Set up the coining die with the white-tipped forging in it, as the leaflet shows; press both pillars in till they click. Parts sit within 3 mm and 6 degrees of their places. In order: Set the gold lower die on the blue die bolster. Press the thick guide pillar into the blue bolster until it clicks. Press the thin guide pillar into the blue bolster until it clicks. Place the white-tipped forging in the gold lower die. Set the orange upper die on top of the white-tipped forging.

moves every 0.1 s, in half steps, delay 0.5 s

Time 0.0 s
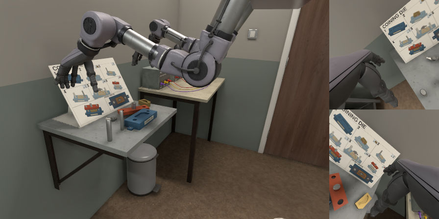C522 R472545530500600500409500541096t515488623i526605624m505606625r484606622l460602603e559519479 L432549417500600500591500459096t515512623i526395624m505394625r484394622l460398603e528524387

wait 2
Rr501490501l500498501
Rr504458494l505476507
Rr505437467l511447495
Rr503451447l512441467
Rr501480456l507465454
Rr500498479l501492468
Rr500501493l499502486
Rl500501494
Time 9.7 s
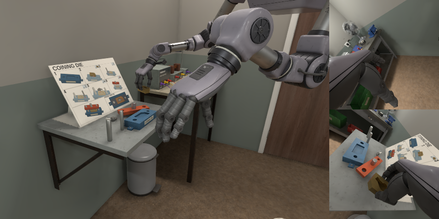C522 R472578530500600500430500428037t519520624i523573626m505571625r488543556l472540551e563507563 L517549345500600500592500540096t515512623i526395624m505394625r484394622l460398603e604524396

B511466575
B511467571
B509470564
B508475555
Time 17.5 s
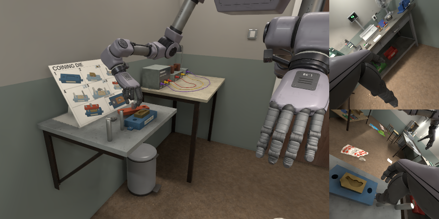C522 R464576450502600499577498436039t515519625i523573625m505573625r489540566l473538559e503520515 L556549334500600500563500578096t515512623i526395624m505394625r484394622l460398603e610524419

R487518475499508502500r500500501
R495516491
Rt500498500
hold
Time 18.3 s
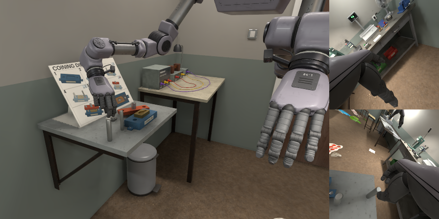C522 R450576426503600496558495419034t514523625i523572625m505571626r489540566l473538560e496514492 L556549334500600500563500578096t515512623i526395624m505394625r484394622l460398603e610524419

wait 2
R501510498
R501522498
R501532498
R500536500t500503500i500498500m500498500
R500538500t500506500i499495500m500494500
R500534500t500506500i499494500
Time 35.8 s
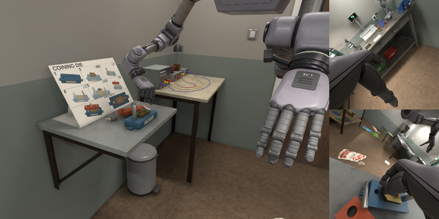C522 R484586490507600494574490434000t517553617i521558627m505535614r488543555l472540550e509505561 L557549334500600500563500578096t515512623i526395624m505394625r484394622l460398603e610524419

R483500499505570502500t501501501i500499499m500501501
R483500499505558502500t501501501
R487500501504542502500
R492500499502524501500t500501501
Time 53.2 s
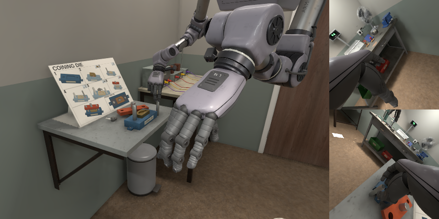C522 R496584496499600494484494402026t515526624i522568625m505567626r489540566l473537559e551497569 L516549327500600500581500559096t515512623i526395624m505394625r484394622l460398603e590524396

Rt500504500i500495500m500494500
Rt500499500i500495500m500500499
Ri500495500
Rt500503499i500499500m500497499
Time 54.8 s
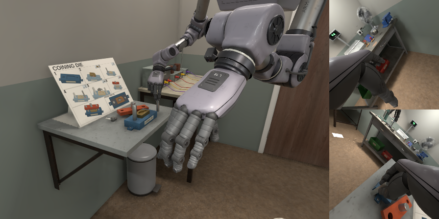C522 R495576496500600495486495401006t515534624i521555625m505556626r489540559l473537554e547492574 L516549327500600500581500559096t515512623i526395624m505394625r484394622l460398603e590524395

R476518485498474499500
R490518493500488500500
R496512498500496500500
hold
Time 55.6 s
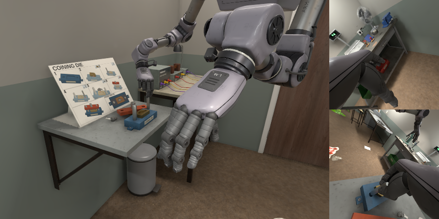C522 R484577490502600493535493407006t515535624i521555625m505556626r488542556l472539551e529502563 L516549327500600500581500559096t515512623i526395624m505394625r484394622l460398603e590524396

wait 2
R501504498501500503500
R502508496501500507500
R502508496
R501508498
R500508500
R500508500
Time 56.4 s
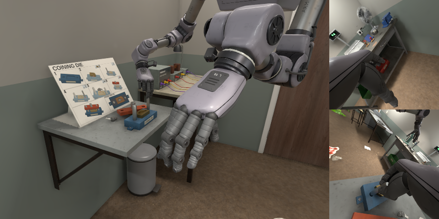C522 R484578490501600494535494407006t515535624i521555625m505556626r488542556l472539551e529502563 L516549327500600500581500559096t515512623i526395624m505394625r484394622l460398603e590524396

R499508502
R498506499
R500504500t503532485i499486494m500480488r500501500l500501499
hold
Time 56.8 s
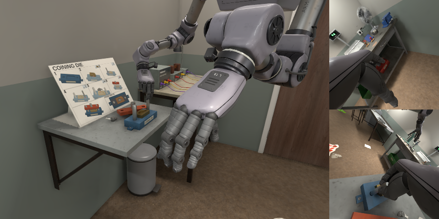C522 R484580489499600494535494407006t515535624i521555625m505556626r488542556l472539551e532504561 L516549327500600500581500559096t515512623i526395624m505394625r484394622l460398603e590524396

hold
hold
R500506500t504536482i499484492m500478486
R500512500t504537481i499483492m500477485
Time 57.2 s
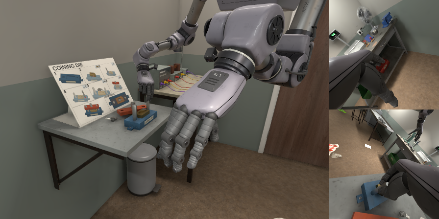C522 R484581489499600494535494407006t515535624i521555625m505556626r488542556l472540551e532505560 L516549327500600500581500559096t515512623i526395624m505394625r484394622l460398603e590524396

R499514497
R499514497
R500516500
R500514500
R499514502
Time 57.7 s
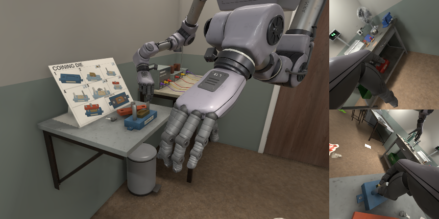C522 R484582489500600494535494407006t515535624i521555625m505556626r488543556l472540550e533506559 L516549327500600500581500559096t515512623i526395624m505394625r484394622l460398603e590524396

R502520501
R504522502t505538480i499482492m500480489
R504526502
R500526500
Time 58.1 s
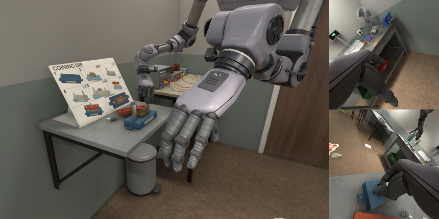C522 R484585489499600494535494407005t515535624i521555625m505556625r488543556l472540550e534508557 L516549327500600500581500559096t515512623i526395624m505394625r484394622l460398603e590524396

R500528500
hold
hold
hold
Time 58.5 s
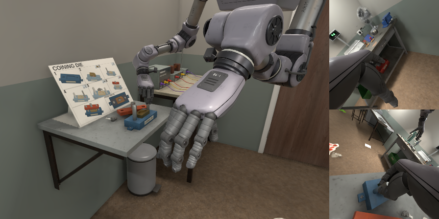C522 R484585489499600493535494407005t516535624i521555625m505556625r488543556l472540550e534508557 L516549328500600500581500559096t515512623i526395624m505394625r484394622l460398603e590524396

R500516500
R500504500
R500500500
R500496500
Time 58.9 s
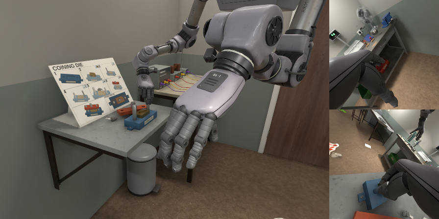C522 R484586489499600493536494407005t516535624i521555625m505556625r488543556l472540550e534509557 L516549328500600500581500559096t515512623i526395624m505394625r484394622l460398603e590524396

R500494500
R500494500
R499494497
hold
hold
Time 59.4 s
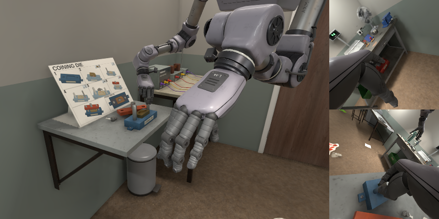C522 R484585489499600494535494407005t516535624i521555625m505556626r488543556l472540550e533508558 L516549327500600500581500559096t515512623i526395624m505394625r484394622l460398603e590524395

R498496499t502521492i499491496m500489495
Rt500501500i500501500m500499500
Rt500499500m500501500
hold
Rt500501499i500500499m500501499
Rt500500499m500501499
Rt500497500i500504500m500505500
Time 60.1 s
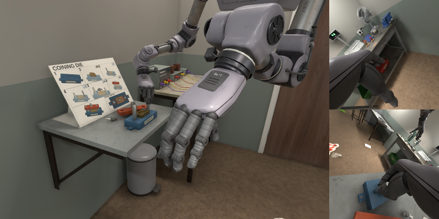C522 R484585489499600494535494407007t516533624i521556625m505556626r488543556l472540550e533508558 L516549327500600500581500559096t515512623i526395624m505394625r484394622l460398603e590524396

Rt499493500i501509501m500509500r500498504l500499504
Rt499492500i501512500m500509500r500499505
Rt499496500i501507500r500499505l500499504
Rr500499505l500499504
R500494500t500501500r500499505l500499504
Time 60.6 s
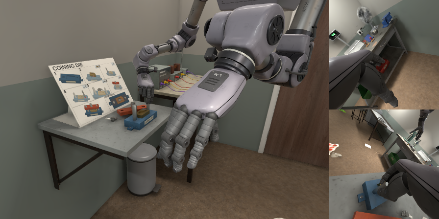C522 R484584489499600494535494407013t516531624i521558625m505559626r488543556l472540550e533508558 L516549327500600500581500559096t515512623i526395624m505394625r484394622l460398603e590524396

R500484500l500499504
R493464497
R482442492m500501500
R454450481502496501500t500496500i500504500m500504500
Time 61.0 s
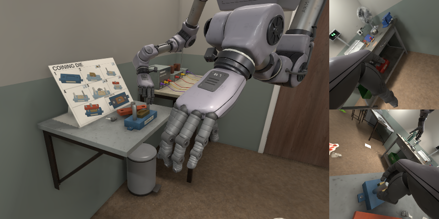C522 R484584489499600494535494407029t515524624i522569625m505568626r489541563l473538557e533508558 L516549327500600500581500559096t515512623i526395624m505394625r484394622l460398603e590524396

R422484469504492500500
R405514457504490500500
R402532456504488500500
R401542458504488500500
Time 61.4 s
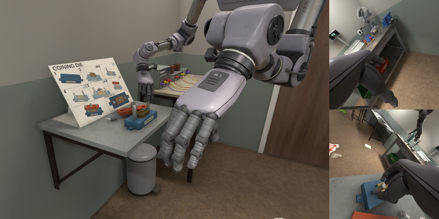C522 R481576488499600494536495407029t515525624i522569625m505569626r489540566l473538560e530503562 L516549327500600500581500559096t515512623i526395624m505394625r484394622l460398603e590524396

R401544458504488500500
R412546462504490500500
R426550469504492502500
R453548479504494502500
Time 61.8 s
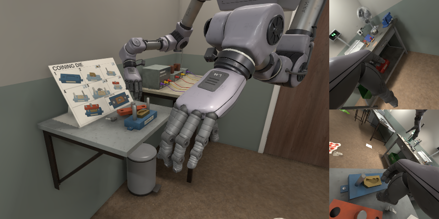C522 R461579481500600497543497410036t515521624i523573625m505572626r489540566l473538560e519514543 L516549327500600500581500559096t515512623i526395624m505394625r484394622l460398603e590524396

R478542490
R494530499
R499518502
R498508499
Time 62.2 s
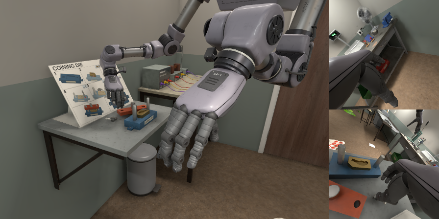C522 R444589473501600499549498413036t515521624i523573625m505572626r489540566l473538560e503516516 L516549327500600500581500559096t515512623i526395624m505394625r484394622l460398603e590524396

hold
R500500500
hold
hold
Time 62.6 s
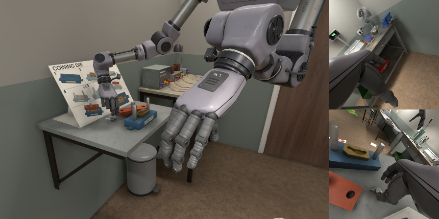C522 R442594472501600500550499413036t515521624i523573625m505572626r489540566l473538560e498514508 L516549327500600500581500559096t515512623i526395624m505394625r484394622l460398603e590524396

hold
hold
R499508502500502500500
R499518502t500502500i500499500m500498499
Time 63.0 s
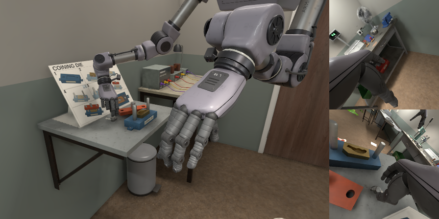C522 R442595472500600500549500413036t515521624i523573625m505572626r489540566l473538560e498514508 L516549327500600500581500559096t515512623i526395624m505394625r484394622l460398603e590524396

R500526500500502500500t500505500i500496500m500494500
R500530500m500495500
R500526500t500504500i500496500m500495500
R500518500t500504500i500496500m500495500
R500508500i500496500m500495500
Rt500504500i500496500m500495500
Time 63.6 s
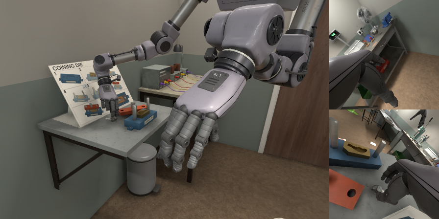C522 R442598473500600500548500412032t515523624i523571625m505570625r489540566l473538560e497513506 L516549327500600500581500559096t515512623i526395624m505394625r484394622l460398603e590524396

Rt500504500i500496500m500495500
Rt500499500i500496500m500500499
Ri500495500m500501499
R500502500i500495500
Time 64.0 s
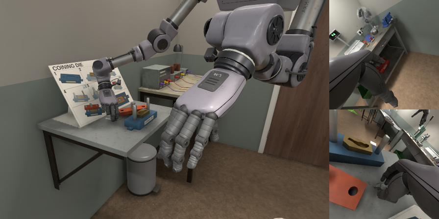C522 R442602473500600500548500412022t515528624i522567625m505564625r489540566l473538560e494511502 L516549327500600500581500559096t515512623i526395624m505394625r484394622l460398603e590524396

Rt500503500i500500499m500499500
Rt500509498i500499499m500497499r500500499l500500499
Rr500500497l500500497
Ri500497499m500497499
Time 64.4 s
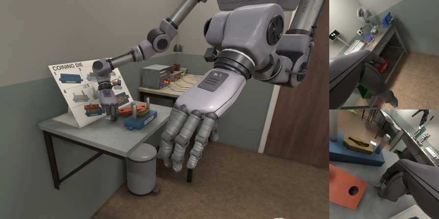C522 R442602473500600500548500412019t515528625i522561625m505562625r489540566l473538560e494511502 L516549327500600500581500559096t515512623i526395624m505394625r484394622l460398603e590524396

Rt501508498i500496499m500495498r500500497l500500498
Rt501509498i500495499r500500497l500500498
Rl500500498
Rt501510497m500494498r500500497l500500498
